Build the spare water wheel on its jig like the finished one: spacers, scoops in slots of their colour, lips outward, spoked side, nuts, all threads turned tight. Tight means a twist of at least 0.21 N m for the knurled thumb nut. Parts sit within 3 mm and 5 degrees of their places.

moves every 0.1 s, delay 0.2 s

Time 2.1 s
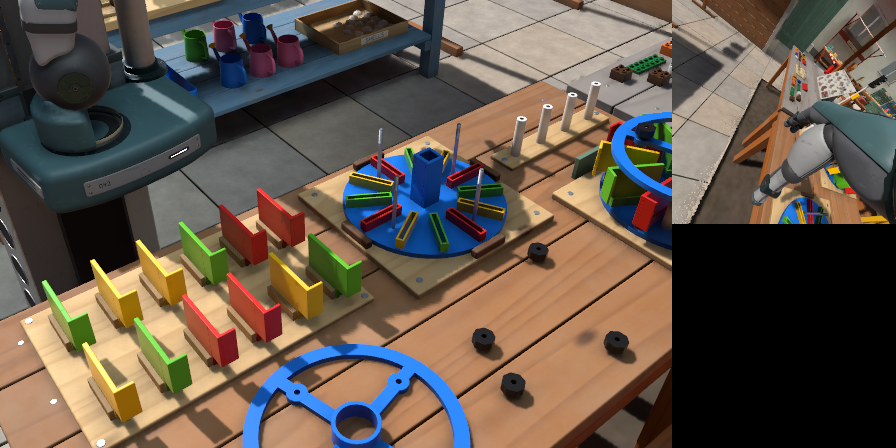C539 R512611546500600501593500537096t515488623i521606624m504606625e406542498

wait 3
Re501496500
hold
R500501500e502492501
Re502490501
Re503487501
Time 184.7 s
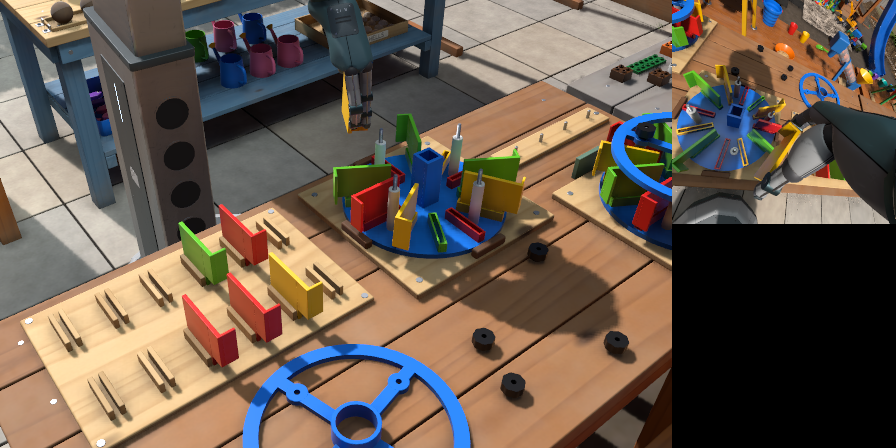C539 R507622475503595531522529407089t515493625i521598627m504596626e472498539

B567498477
B564499478
B562499479
B559499479
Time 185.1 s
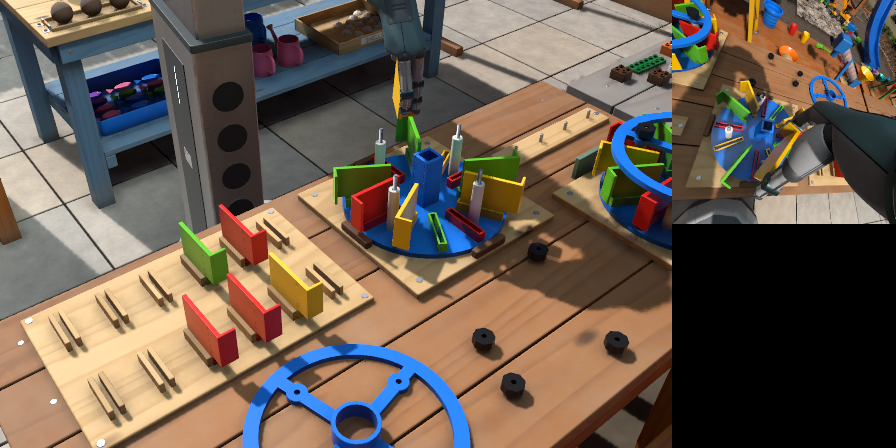C539 R525622484505595530515529406089t515493625i521598627m504596626e495498550

B556499480
B552499482
R500499500500500500500 B548499483
B544499484
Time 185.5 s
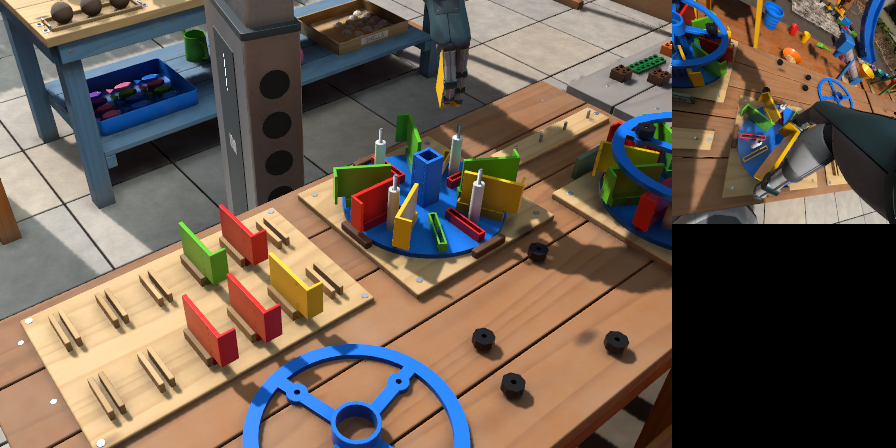C539 R541622491507595530509529405089t515493625i521598627m504596626e514498559

R500500500 B541499486
B537499488
B533499490
B528499491
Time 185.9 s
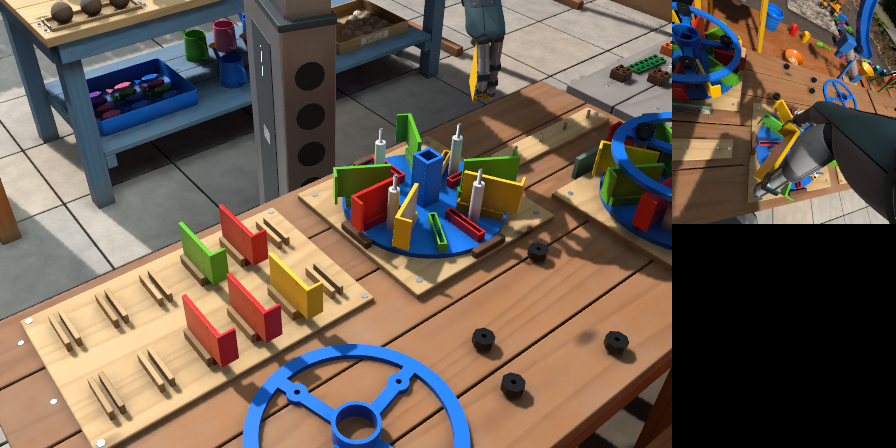C539 R553622495509595530505529404089t515493625i521598627m504596626e529498564

B523499493
B518500495
B514500497
Rt501518503m501497501 B509500497
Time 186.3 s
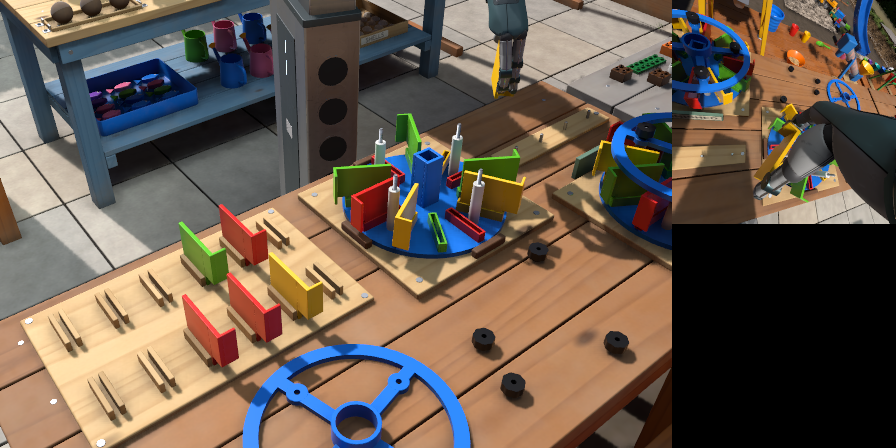C539 R560622497509595529502529404089t515493625i521598627m504596626e536498566

hold
hold
hold
hold
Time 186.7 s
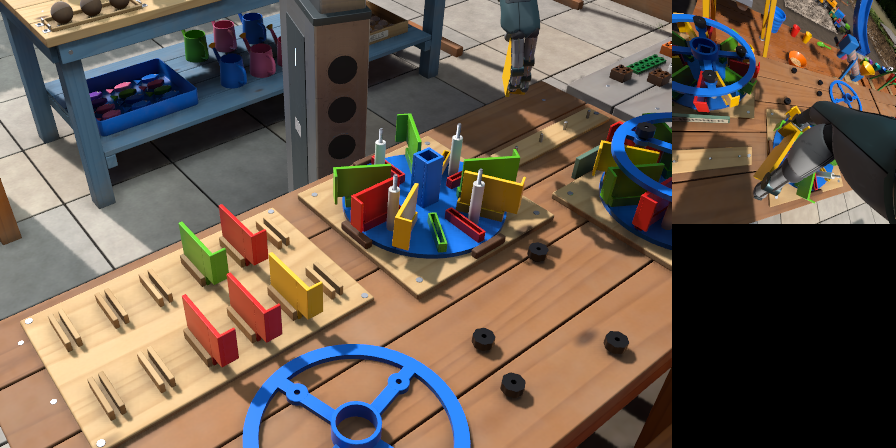C539 R563622499509595529502529404089t515493624i521597627m504596626e540498567

hold
hold
hold
hold
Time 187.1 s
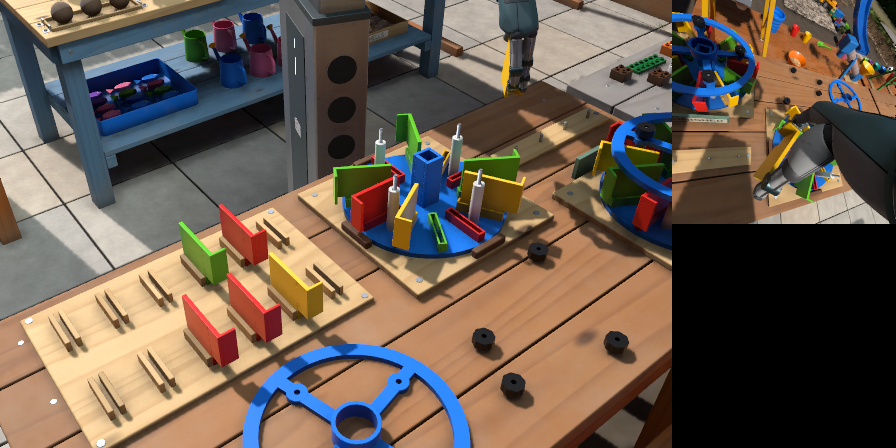C539 R563622498510595529502529404089t515493624i521597627m504596627e539498567

R498500499501489504500
R496500497503477509500
R494500496505469512500
R493500497506465512500
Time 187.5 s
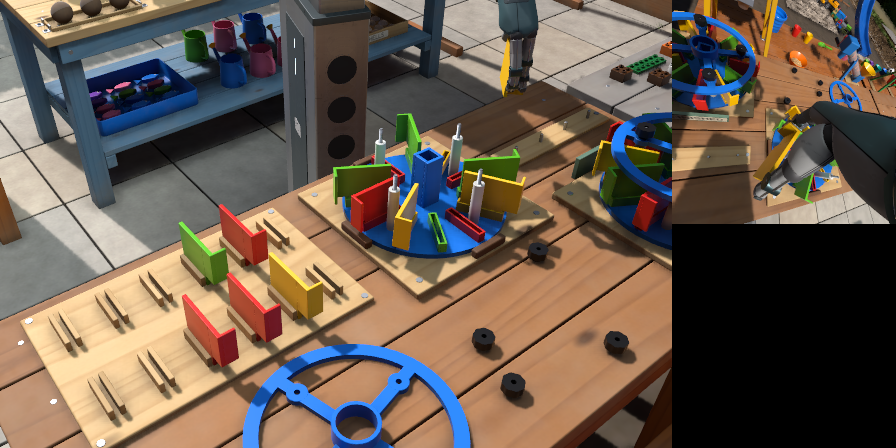C539 R562622498506595530506530405089t515493624i521597627m504596627e539498567

R493500498506462512500
R492501498506461511500
R492501498506461509500
R491500499506461508500
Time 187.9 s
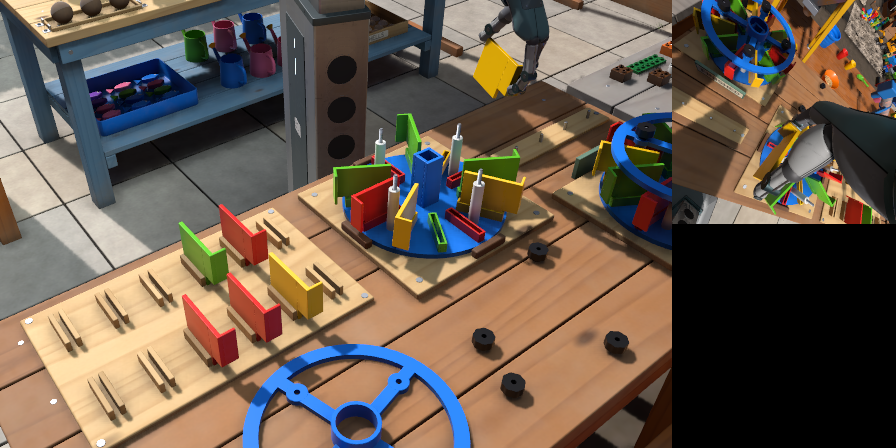C539 R558622497473591532545541421089t515493624i521597627m504596627e540502563

R491500500507461507500
R490500500508460506500
R489501499508460505500
R488500500508461503500
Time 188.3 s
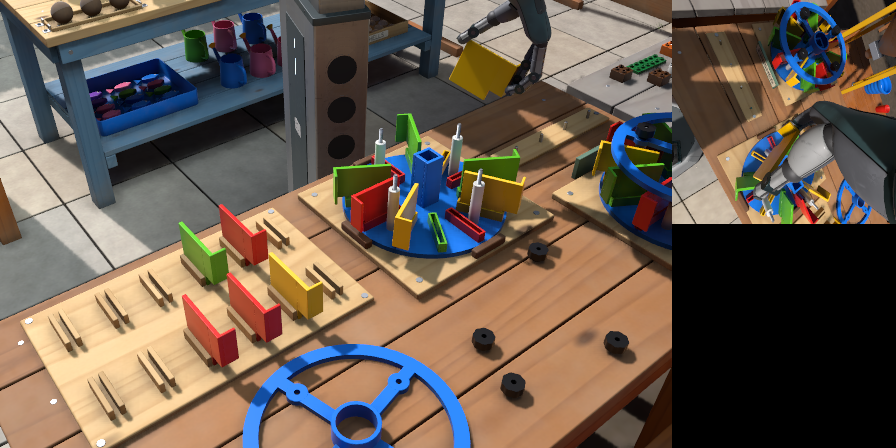C539 R553622496445583514576556467089t515493624i521597627m505596627e541506559

R488500501508461502500
R488500501509460501500
R487501500509460500500
R486502499510461498500
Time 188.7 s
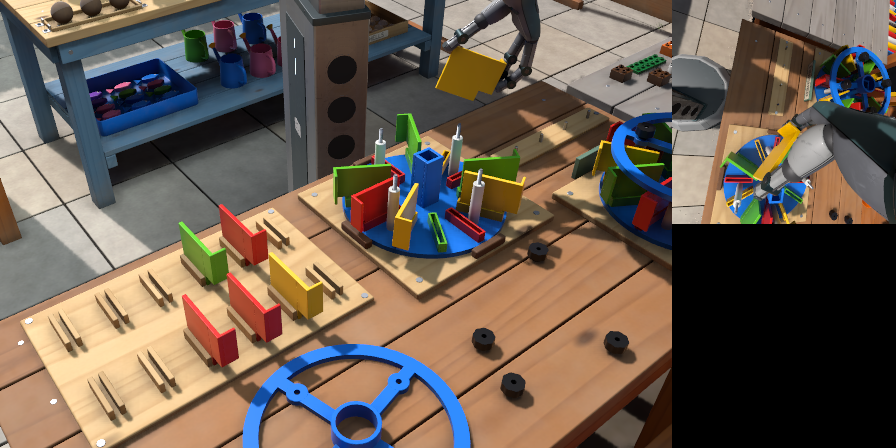C539 R548622495440580492579560514089t515493624i521597627m505596627e541507558

R486504500510461497500m499498500
R486508500510462495500
R486516499510464494500
R488525499509468493500
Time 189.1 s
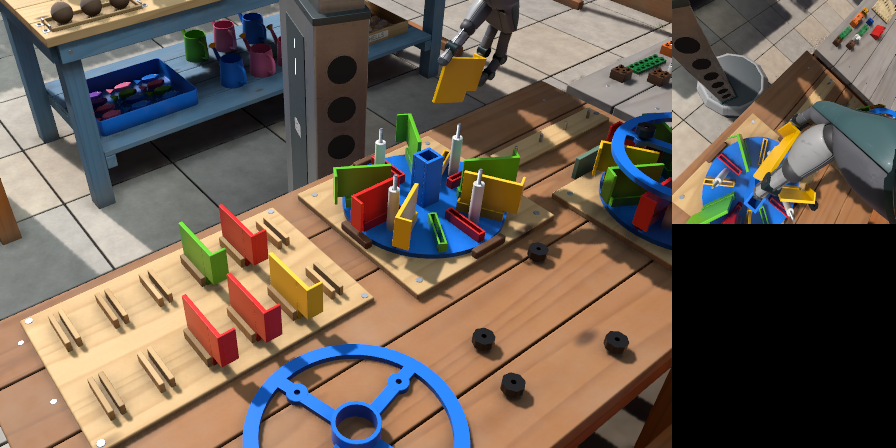C539 R543623494453584472557553563089t515493624i521597627m504596627e539509555

R493535499506480495500
R499540500
R501535500
R501526501
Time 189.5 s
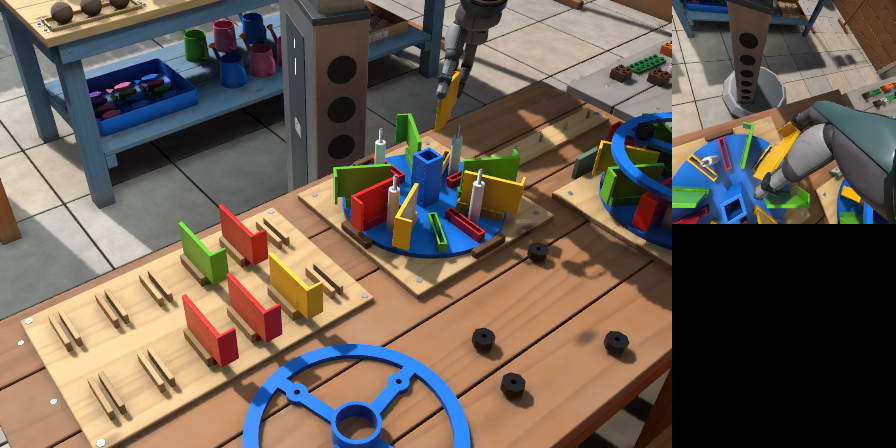C539 R538636493475591467526539588089t515493624i521597627m504596626e537519548

R500514501
hold
hold
hold
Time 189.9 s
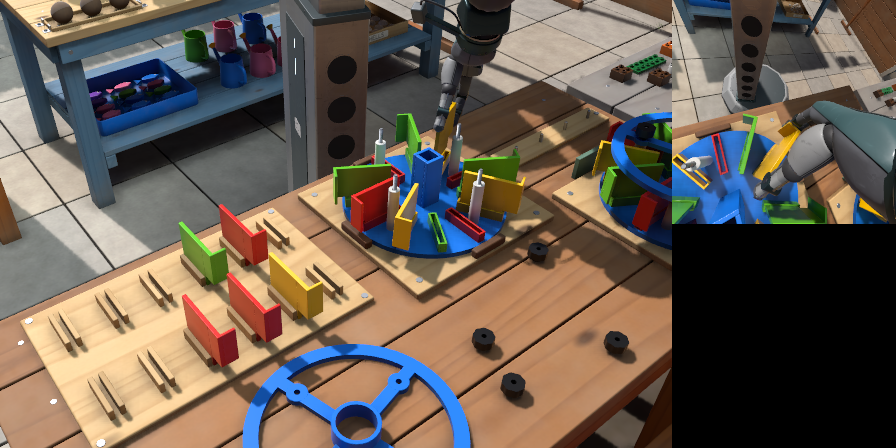C539 R539646493475591467526539588089t515493624i521597627m504596626e538523545

hold
R500500500
R500502500
R501504499499499500500
R501505499
R500505500
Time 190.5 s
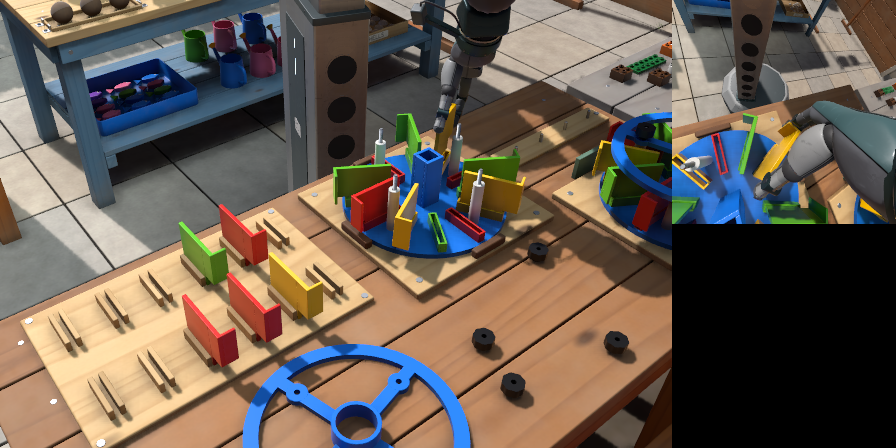C539 R539646493475591466526540588089t515493624i521597627m504596626e538524545

R500504500
R501502500
R502501499
R503501499
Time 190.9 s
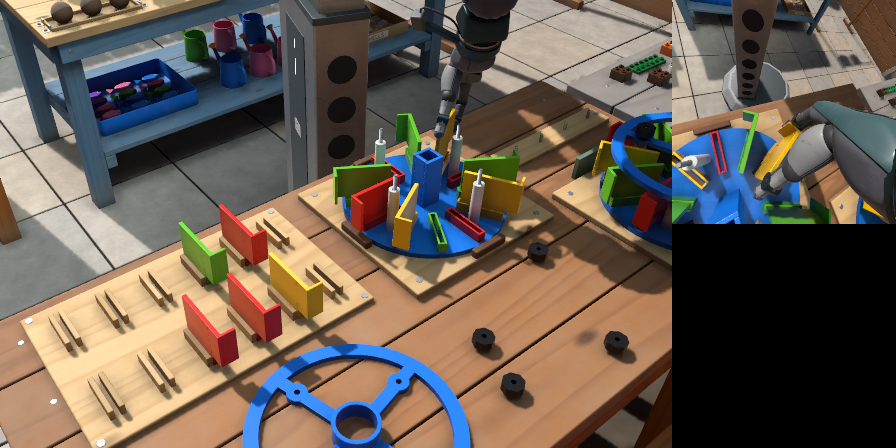C539 R539648493475591466526540588089t515493624i521597627m504596626e538525544

R503501499
R502501501
R500501502
R499501503
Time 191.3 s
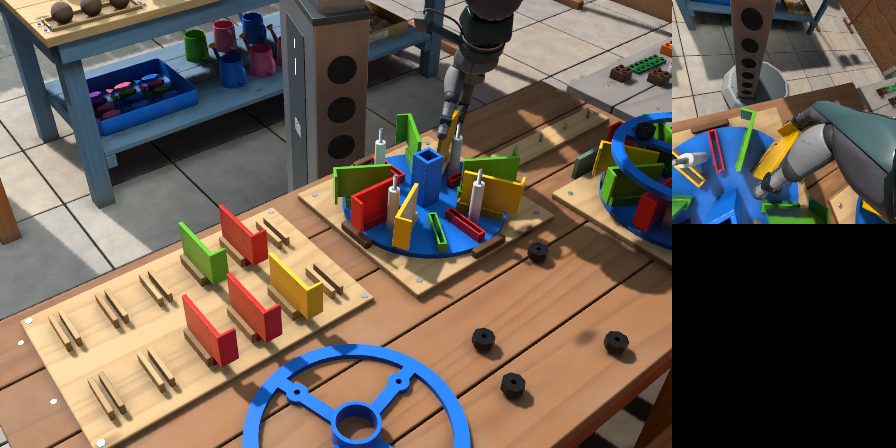C539 R540649493475591466526540588089t515493624i521597627m504596626e539525544

R499501503
hold
R500501501
hold
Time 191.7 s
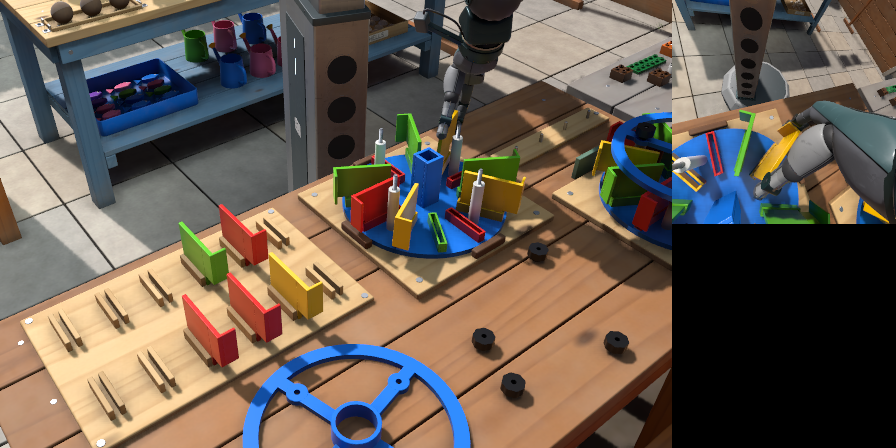C539 R540649494475591466526540588089t515493624i521597627m503596626e539525544

R500501500
R500502500
R500504500501500500500
R500505498504500501500
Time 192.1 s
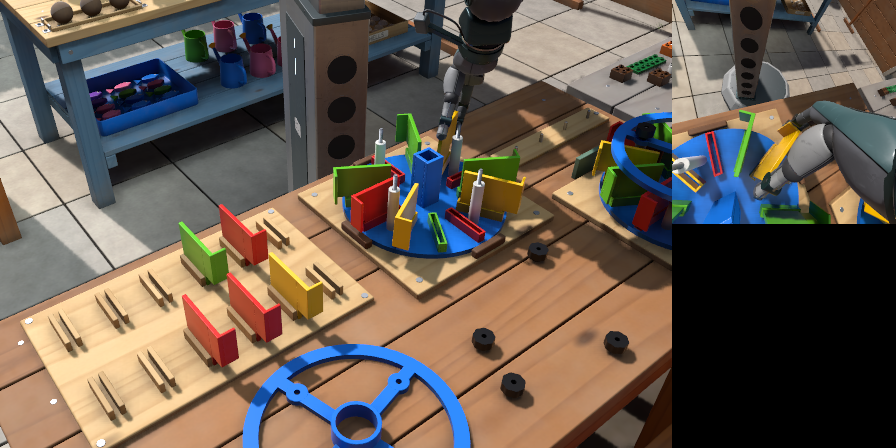C539 R540650494475591466526540588089t515493624i521597627m503596626e539525544

R500505496506500501500
R501504495508500501500
R501503496507500501500
Rt500518503
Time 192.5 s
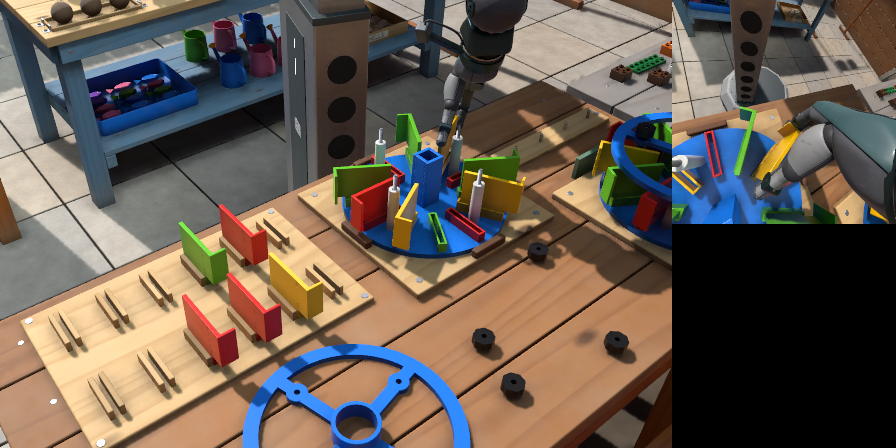C539 R540652493474592471525535590089t515493624i521597627m503596626e539529542

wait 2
Rt500510502i500495501
Rt500501500i500499500m500499500
Rt500498499i500502499m500502500
Rm500503500
hold
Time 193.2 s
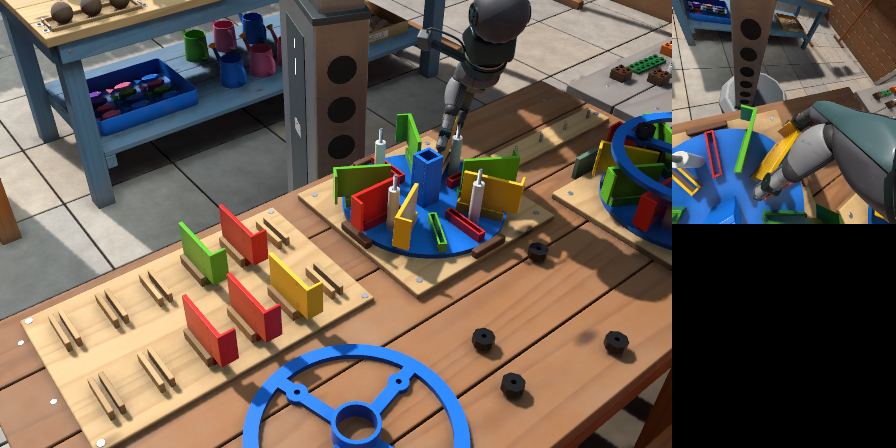C539 R540652493474593476525531592090t515492624i521598627m503596626e539533540

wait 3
Ri500503499
hold
Ri500504499
hold
Rt500501500
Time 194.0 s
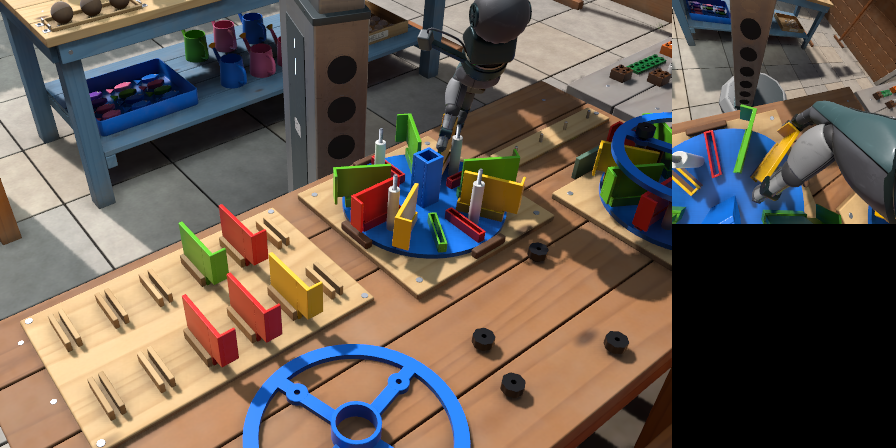C539 R540652493474593476525531592093t515490623i521598627m503599626e540533540

Rm500504500
R500500500t500499500m500505499
Ri500502499m501505499
hold
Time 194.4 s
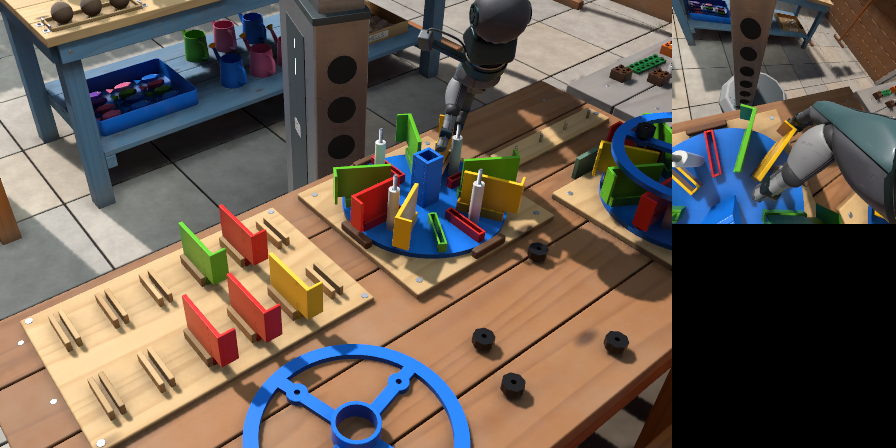C539 R540652492474593476525531592094t515491623i521601626m503599626e540533540

Ri500503499
hold
hold
R500499500
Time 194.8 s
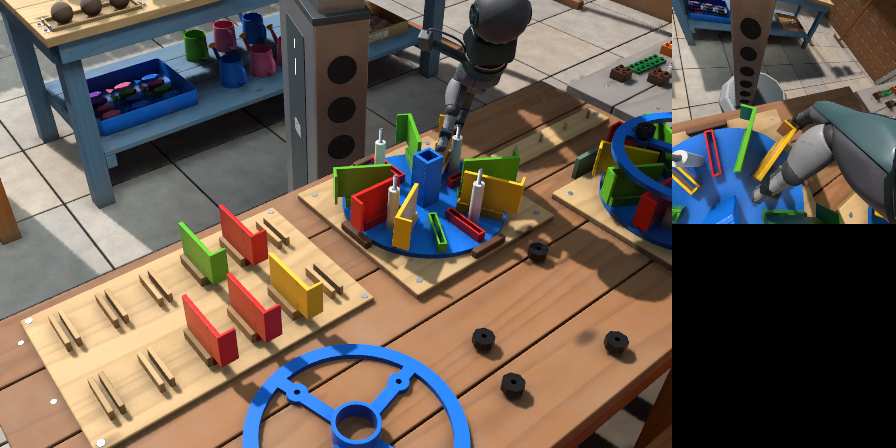C539 R540652492474593476525531592096t515489623i521600626m504604625e540534540

R500497500
R500488500
R500473501
R501463499498506502500
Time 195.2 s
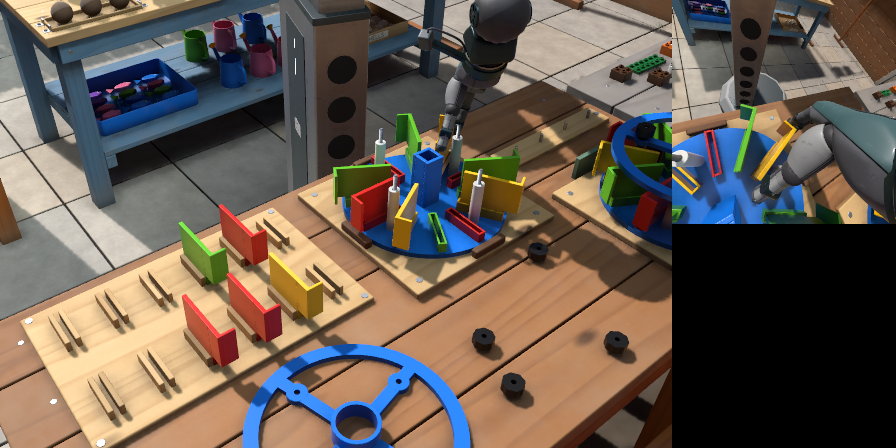C539 R540651492474593476525531592096t515489623i521602625m504604625e539532541

R502462497493517505500
R504469493490527508500
R505480492488534508500
R504489490487538507500
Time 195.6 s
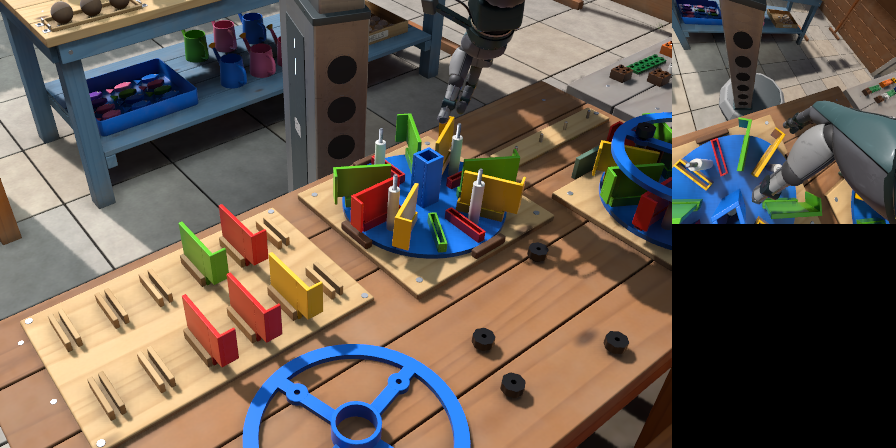C539 R540638492468591475534536587096t515489623i521602625m504604625e539524545

R503493490486539506500
R503495490487540504500
R503496490487540502500
R502497489488540500500
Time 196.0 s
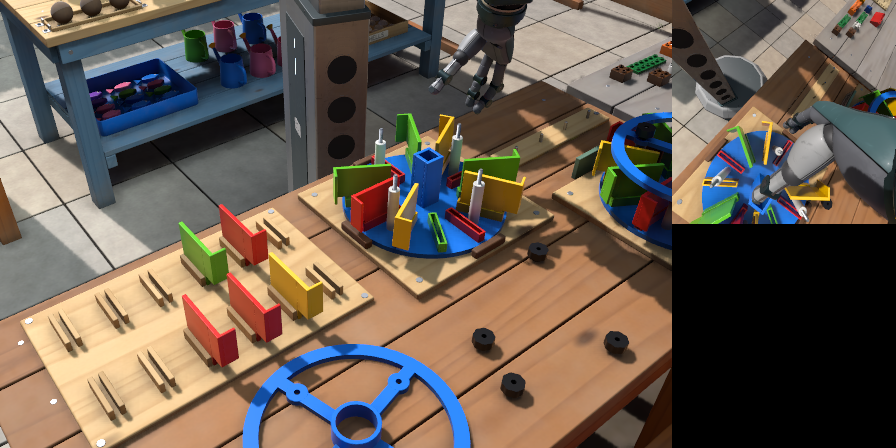C539 R541632488446582482567555550096t515489623i521602625m504604625e539518548

R501497490488539499500
R501498490488540497500
R501498490489540496500
R501498490489540494500
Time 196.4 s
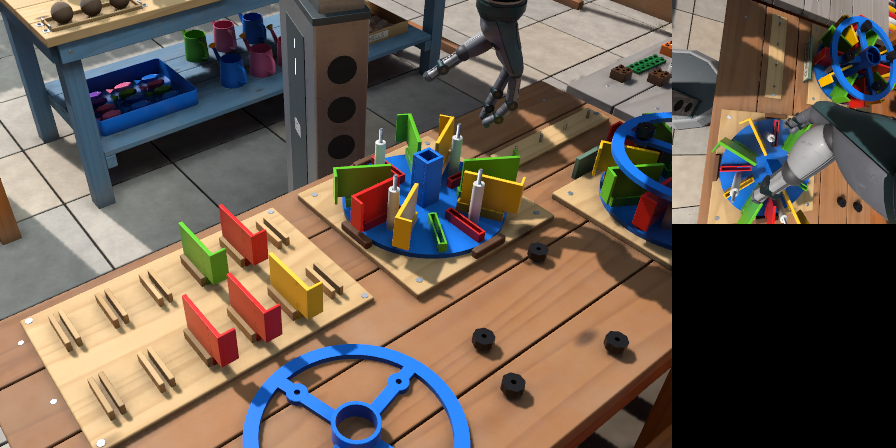C539 R542630484440580502580560495096t515489623i521602625m504604625e538516550

R500499490489539493500
R500499491489539491500
R500499492490538490500
R500499493491533490500
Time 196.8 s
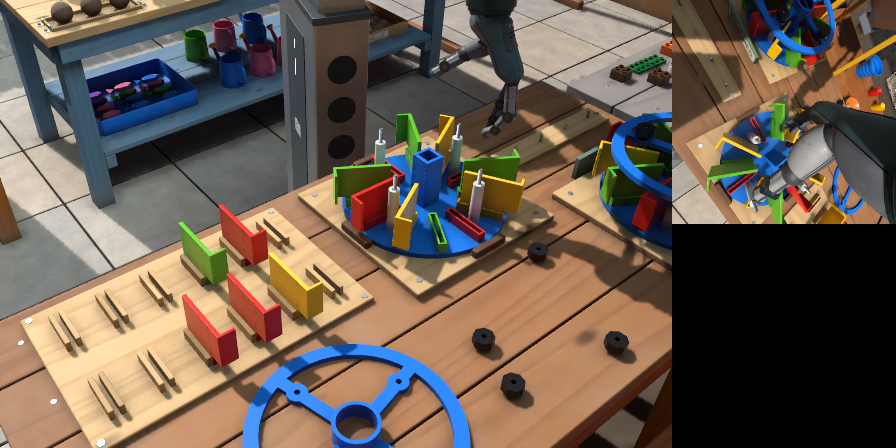C539 R543630481454587521565548442096t515489623i521602625m504604625e536514551

R499499495493526491500
R499499497495516494500
R500500499498507497500
R500500499
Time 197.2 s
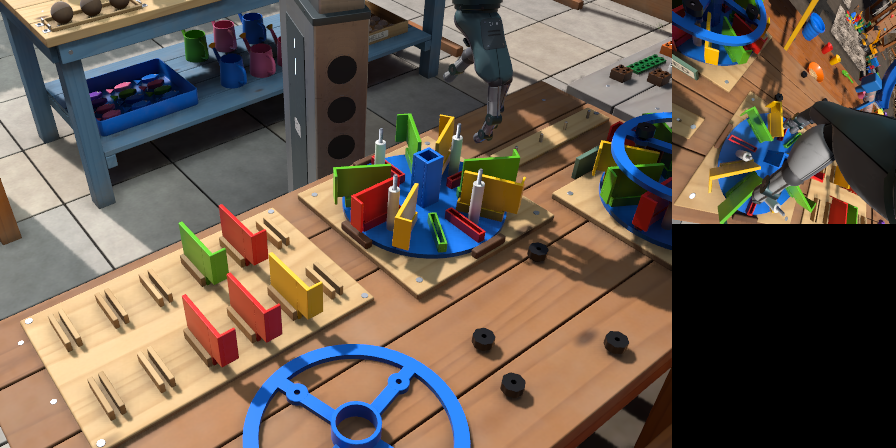C539 R544630478481595525532531410096t515489623i521602625m504604625e534510553

R500500500500500500500
hold
hold
hold
